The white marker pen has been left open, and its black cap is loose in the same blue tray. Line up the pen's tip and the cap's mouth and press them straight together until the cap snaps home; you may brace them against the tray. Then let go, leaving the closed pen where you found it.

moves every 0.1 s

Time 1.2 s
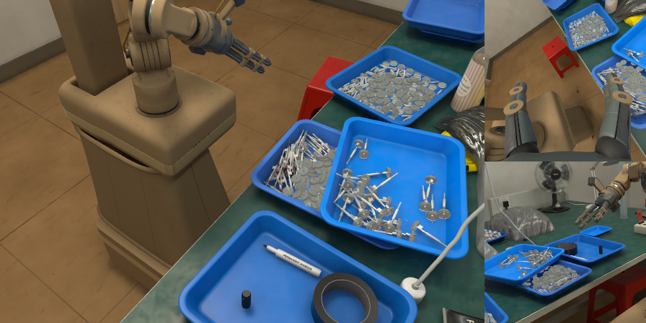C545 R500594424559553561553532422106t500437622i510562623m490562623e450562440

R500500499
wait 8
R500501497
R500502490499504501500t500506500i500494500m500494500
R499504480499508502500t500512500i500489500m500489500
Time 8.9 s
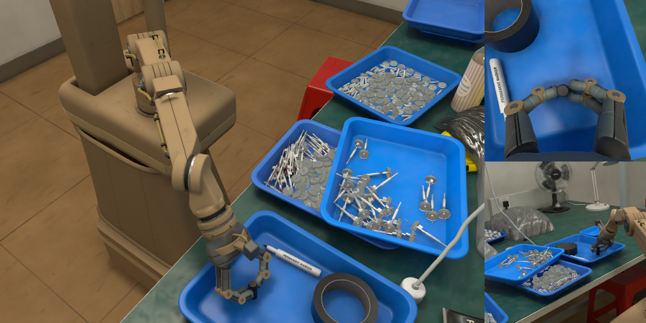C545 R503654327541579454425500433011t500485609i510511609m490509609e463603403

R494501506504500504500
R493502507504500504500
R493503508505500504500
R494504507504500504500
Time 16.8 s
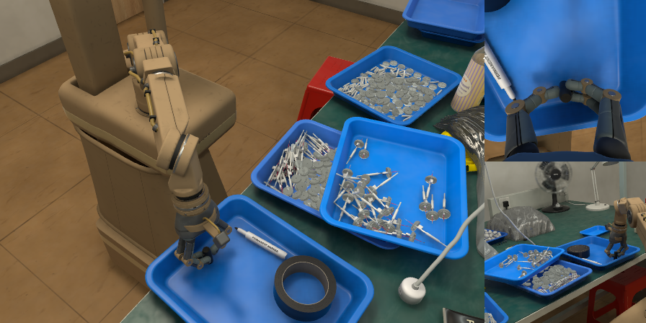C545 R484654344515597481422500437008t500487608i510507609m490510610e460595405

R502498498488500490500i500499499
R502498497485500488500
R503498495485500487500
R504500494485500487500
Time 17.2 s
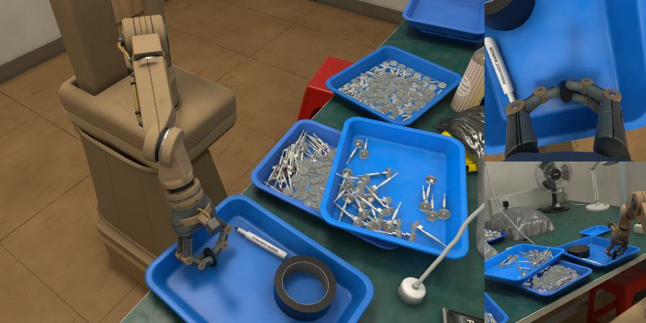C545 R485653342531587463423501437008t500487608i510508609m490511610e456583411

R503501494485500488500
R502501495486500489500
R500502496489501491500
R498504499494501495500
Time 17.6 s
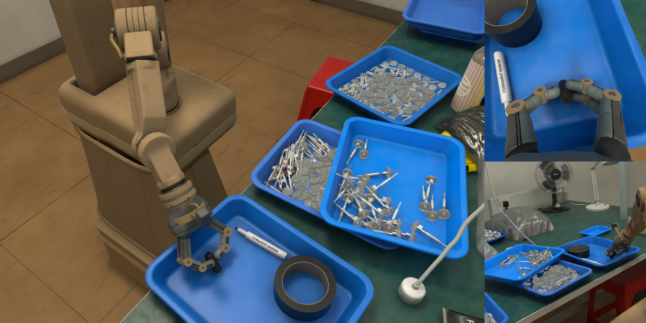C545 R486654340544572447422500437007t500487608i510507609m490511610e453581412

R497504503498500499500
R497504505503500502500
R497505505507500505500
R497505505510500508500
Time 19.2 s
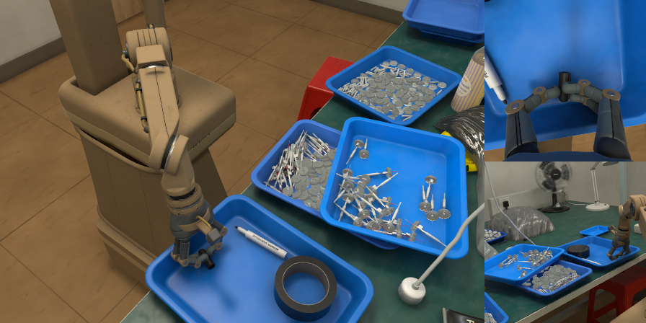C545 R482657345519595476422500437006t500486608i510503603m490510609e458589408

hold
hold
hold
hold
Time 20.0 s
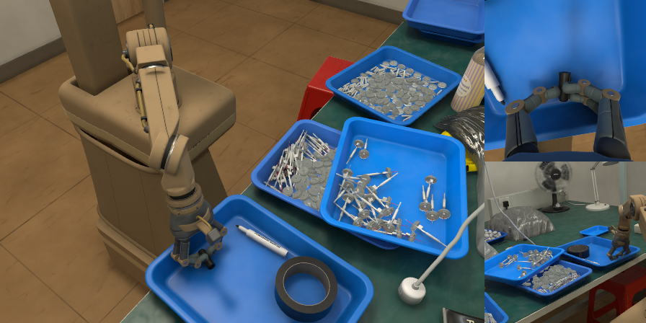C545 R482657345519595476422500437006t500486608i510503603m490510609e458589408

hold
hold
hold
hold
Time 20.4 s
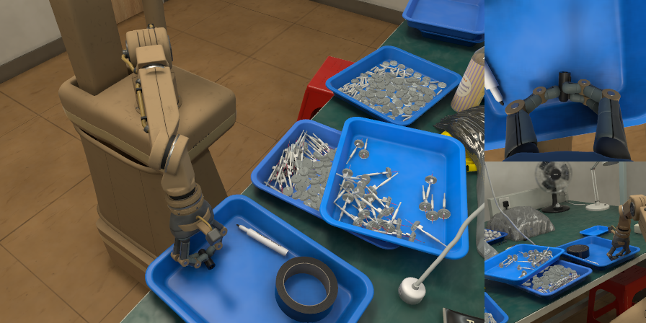C545 R482657345519595476422500437006t500486608i510503603m490510609e458589408

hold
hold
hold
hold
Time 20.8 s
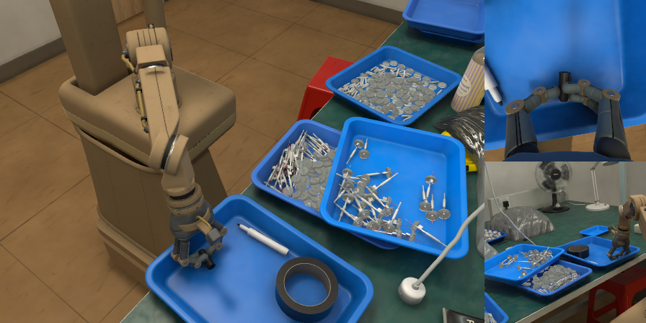C545 R482657345519595476422500437006t500486608i510503603m490510609e458589408

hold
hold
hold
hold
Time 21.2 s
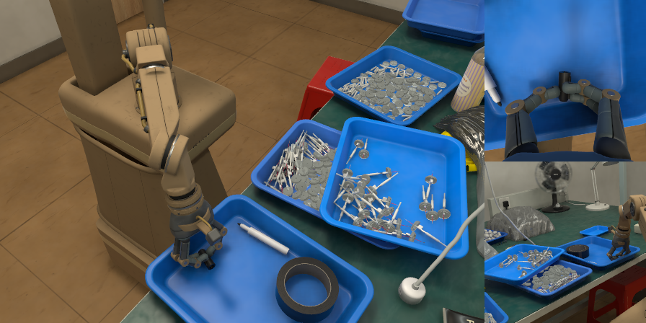C545 R482657345519595476422500437006t500486608i510503603m490510609e458589408

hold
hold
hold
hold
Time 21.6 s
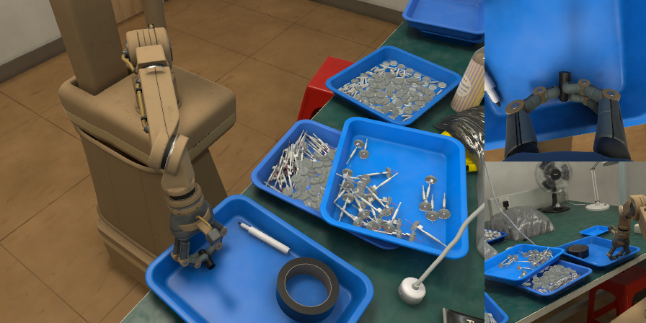C545 R482657345519595476422500437006t500486608i510503603m490510609e458589408

Rt500503498i500503505
R501502499t500502499i500502503m500498499
R501500499t500499500i500500501m500501500
Ri500501500
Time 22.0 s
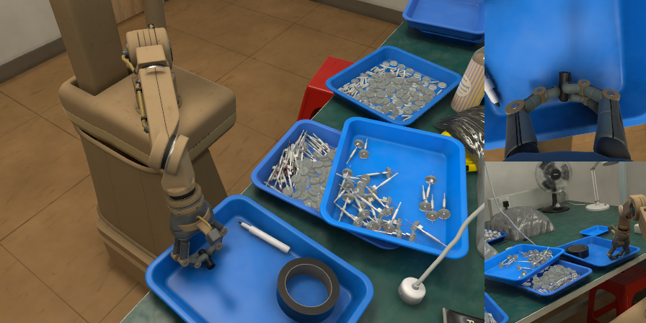C545 R482657345519595476422500437006t500486608i510503603m490511609e458589408

R501500500t500498500i500502500m500502500
Rt500497500i500503500m500502500
R501498500t500496500i500504501m500504500
R501491499t500496500i500509503m500505500
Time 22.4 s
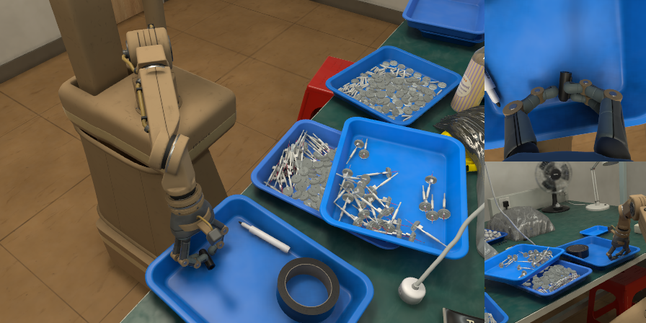C545 R482657345520595476422500437012t500483609i510506603m490513609e458589408

R502483499t500498500i500510504
R507479501501497498500i500509504
R514479504502494496500i500506503
R523486507504491494500
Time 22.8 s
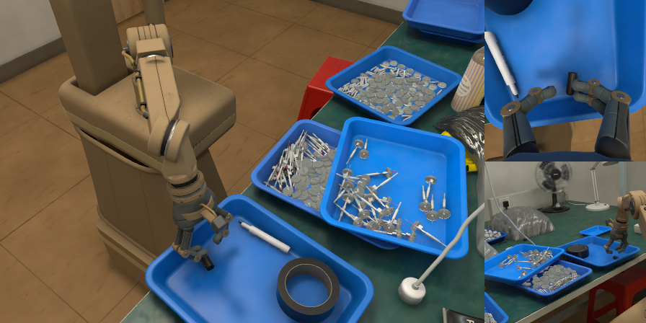C545 R485648345523595478425503434021t500481609i510515608m490517609e458588409

R530495511506488492500
R532502512506487492500i500501501
R530504511505489493500
R524505509503492494500
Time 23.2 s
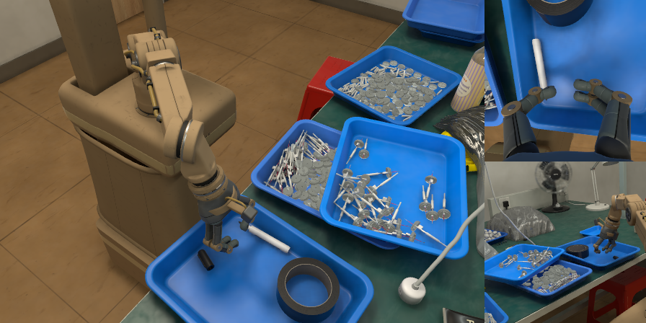C545 R499648351536593491439516423022t500481609i510517609m490517609e462594406

R517505506502495495500
R509503503502497497500
R504502501
hold
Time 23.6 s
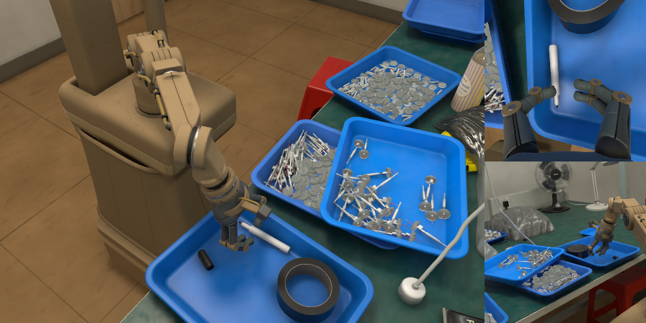C545 R504649353540591495444521420022t500481609i510517609m490517609e463597405

hold
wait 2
Rt500499506
Rt500500507
hold
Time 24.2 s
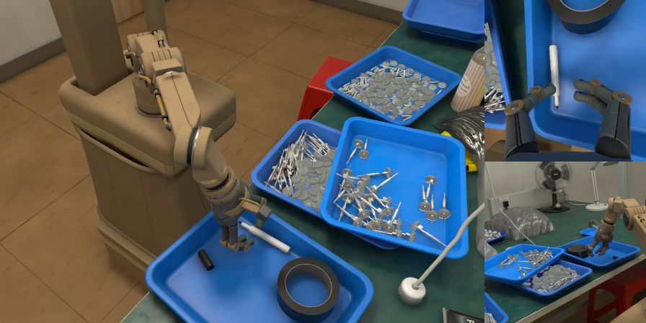C545 R504649353540591495444521420022t500480614i510517609m490517609e463597405

Rt500500504
hold
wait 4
Rt500485502
hold
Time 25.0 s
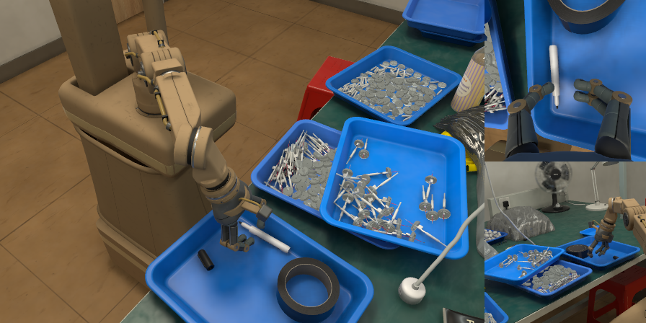C545 R504649353540591495444521420029t500474618i510517609m490517609e463597405

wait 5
Rt500501500
Rt500501499
hold
Rt500501499
hold
R500500500
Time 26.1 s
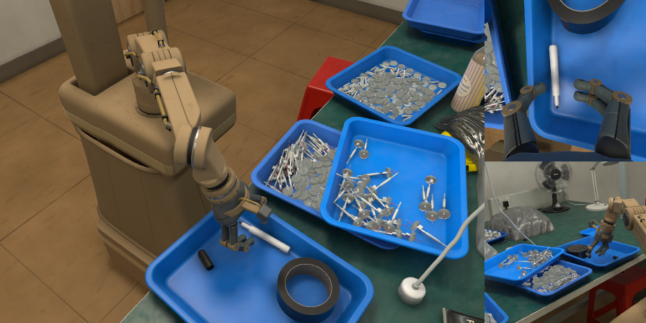C545 R504649353540591495444521420036t500467618i510517609m490517609e463597405

R498502502501500502500
R494505505503499504500
R489508509504499505500
R485510512503499506500
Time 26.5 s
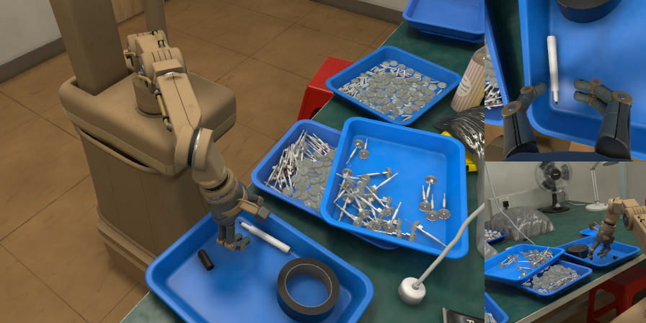C545 R501651355536593499444521420036t500467618i510517609m490517609e463596406

R487511511503499506500
R491511508502499505500
R495510504500499504500
R498508501499500503500
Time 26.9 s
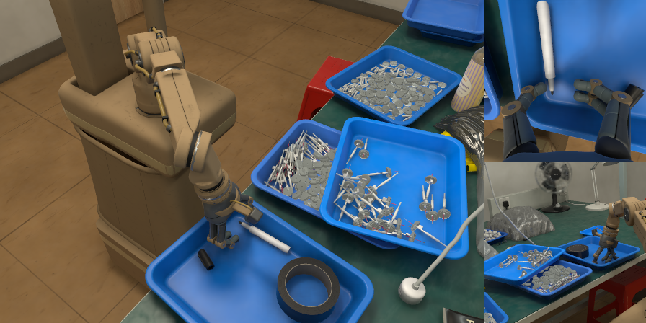C545 R497656358529596501443518420036t500467618i510517609m490517609e463593407

R499506499497500503500t500501498
R498503498495500504500
R497501496495500504500t500501498
R496501495496500502500
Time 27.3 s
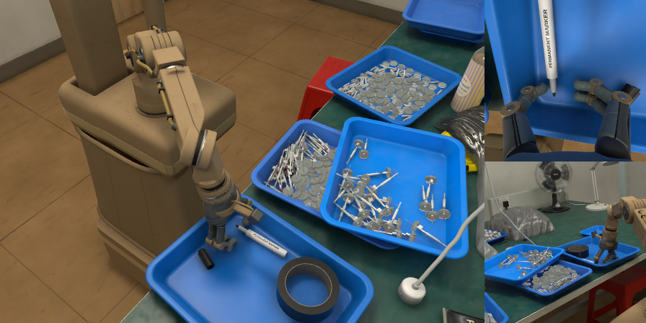C545 R496657358524597496442511419034t500469616i510517609m490517609e463591408

R496500494498500501500
R495500493t500501499
R495500494
R496499495
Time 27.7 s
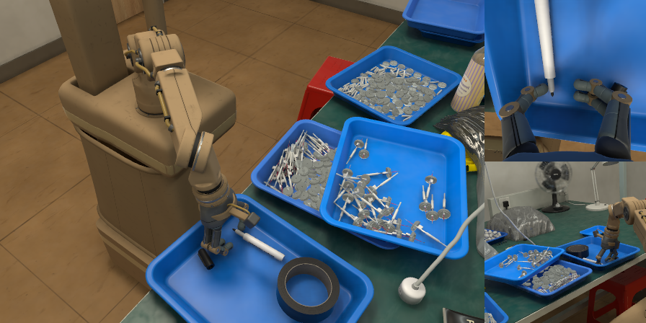C545 R494657355523597494442509419033t500469615i510517609m490517609e463592407

R499494497499500499500
R502489498498500498500
R502492499
hold
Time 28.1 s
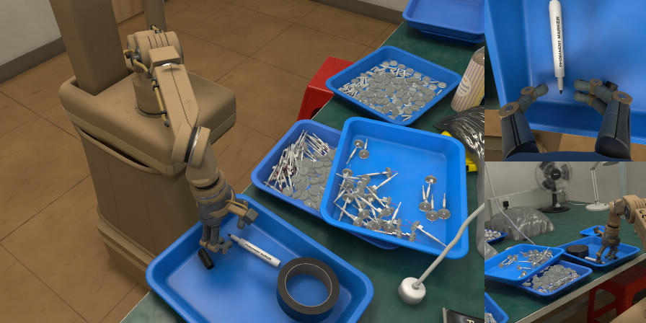C545 R494654354525597493442509419033t500470614i510517609m490517609e462591408

hold
hold
hold
hold
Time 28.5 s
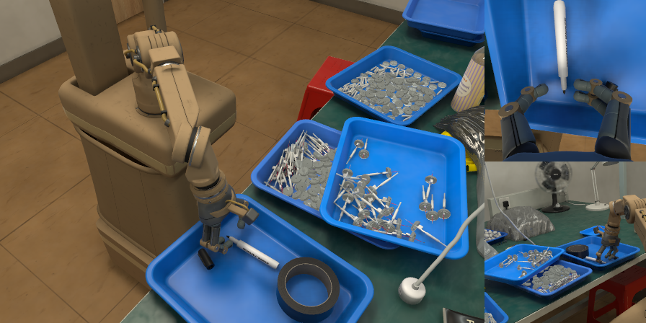C545 R494654354525597493442509419033t500470614i510517609m490517609e462591408

R506500496498500500500t500500496i500506500m500506500
R513500493495500500500t500501494
R515501492494500501500
R514502492494500501500t500501497
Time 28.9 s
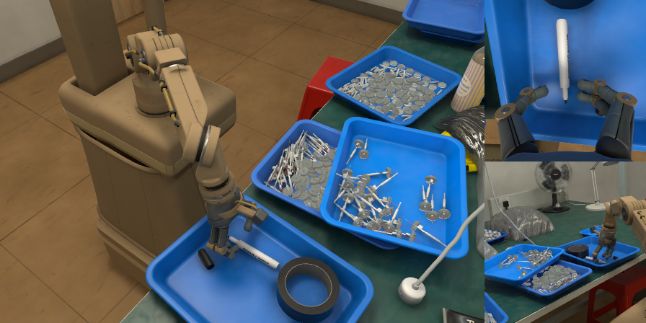C545 R498654352524596487442504418037t500471609i510522609m490522609e465593408

R513502493496500500500
R509502494498500500500t500504500i500501500
R505502496t500505500
Rt500504500
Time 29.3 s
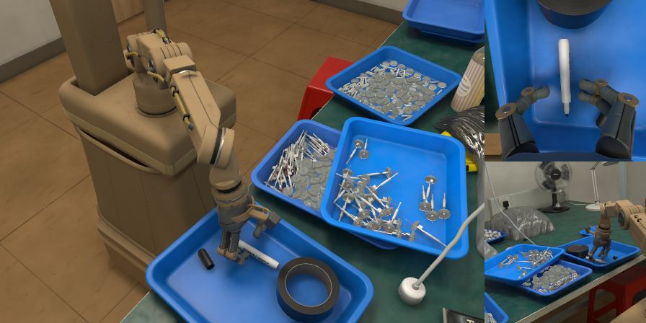C545 R502655349524596483443500418035t500474609i510523609m490523609e467596407

hold
hold
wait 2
R499499500
hold
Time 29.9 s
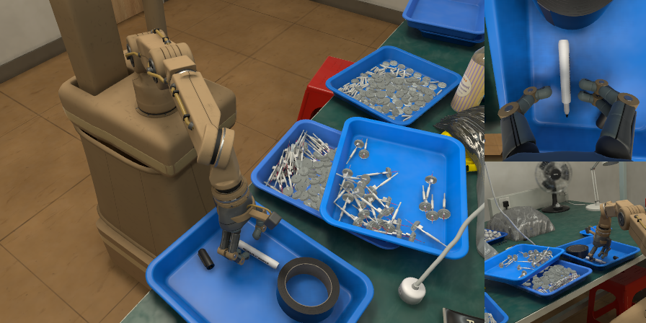C545 R502655349524596483442500418034t500475608i510524609m490523609e467596407

hold
hold
R499505500t500504500i500495500m500495500
R498509500
R499508499t500504500i500495500m500495500
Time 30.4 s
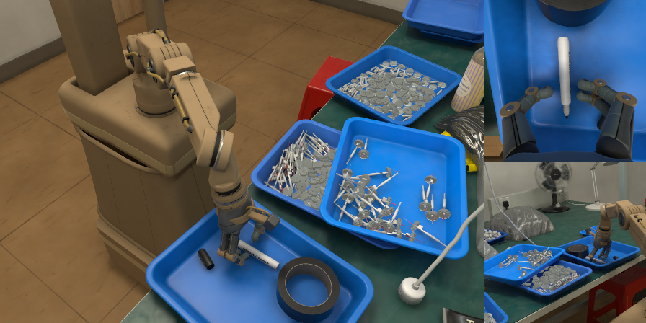C545 R502657349524596483442500418028t500478609i510521609m490520609e467596407

R500505499t500503500i500495500m500495500
R500503499t500503500i500495500m500495500
R500503500i500495500m500495500
R500503500t500503499i500495500m500495500
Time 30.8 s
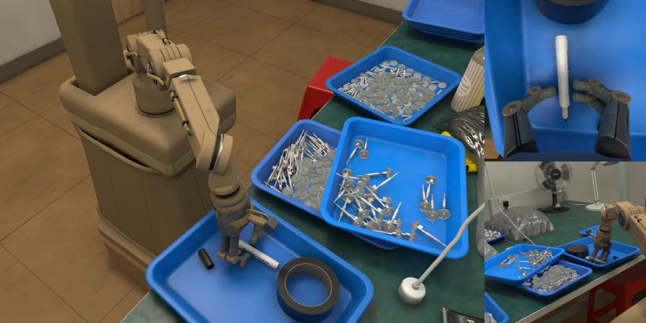C545 R502658349524596483443500418019t500481609i510515609m490515608e467597407

R501503500t500504500i500495500m500496501
Rt500504500i500495500m500496501
Rt500504500i500495500m500496501
Rt500504500i500495500
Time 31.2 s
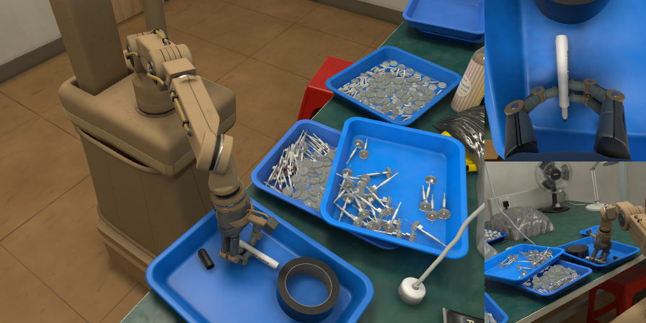C545 R502658349524596483443500418011t500485609i510510609m490511608e467597407

Rt500503498i500498499m500499500
Rt500510493i500492495m500494497
R500502500t500516488i500487491m500489494
R500497498500501499500t500517487i500485489m500487492
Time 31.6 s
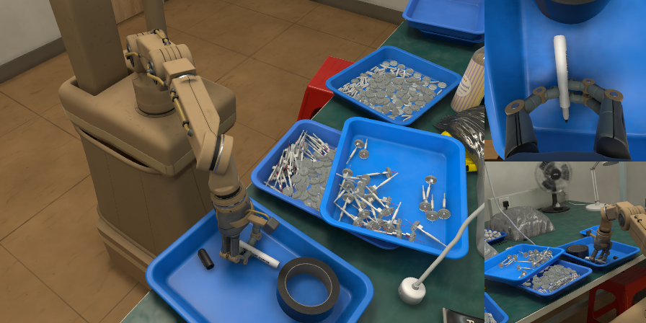C545 R502659349524596483443500418008t500487607i510509609m490510607e467597407

R499491496499503499500t500517488i500484489m500486492
R497489494497506497500t500515491i500486492m500488495
R495490491495510496500t500512492i500488493m500490496
R494490486494513494500
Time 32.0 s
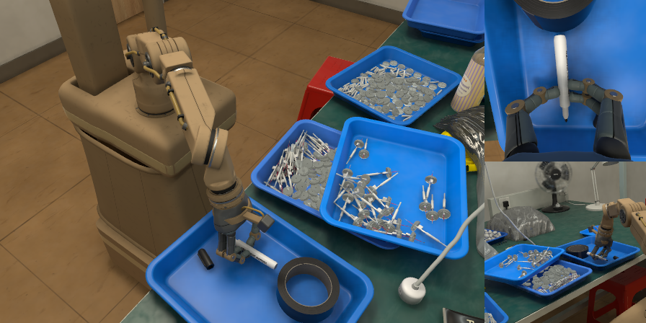C545 R500655347526594477435499424008t500487608i510509609m490509608e465593408

R493491482493514494500
R491494479493515494500
R491496478493515494500
R491498478492514494500
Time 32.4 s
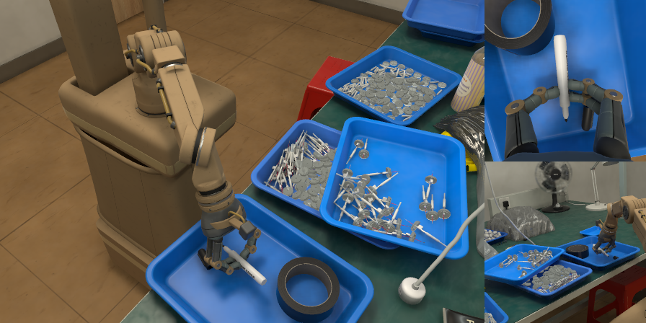C545 R497651338527588462420499440008t500487608i510509609m490509608e463591408

R491500478493513494500t500514491i500486491m500488493
R491503479496509496500t500516489i500485490m500487492
R492505480498504498500t500514491i500486491m500488493
R494507484t500512492i500488492m500490494
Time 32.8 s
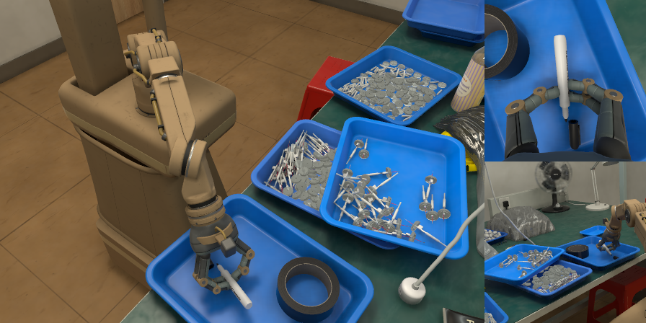C545 R493652328527584452413501451008t500487608i510509609m490509608e462596405

R496507489
R498505494
hold
R500501499
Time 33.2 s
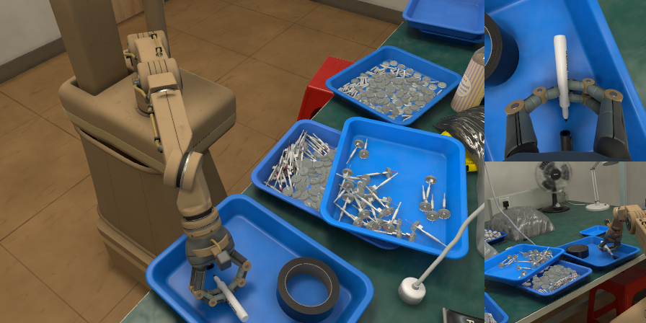C545 R492655325527583452413501451008t500487608i510509609m490509608e461601403

hold
hold
hold
R498501505502500502500
